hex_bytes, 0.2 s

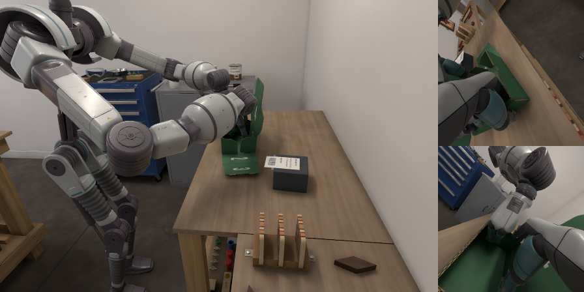R 85 483 1118, 20 94 27, -3 -26 96, 119, tips 22 -14 152, 30 132 152, 5 134 154. L 30 529 1198, 28 90 32, -6 -32 95, 0, tips 23 -46 152, 25 -71 153, 9 -57 78. Base. Camera 559, -3 45 89, 100 6 0

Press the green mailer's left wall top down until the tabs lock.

80A7E38108008008000F78008008008097D38097FC7ED801800800800800800800FFF800800800800800800800800800800800800
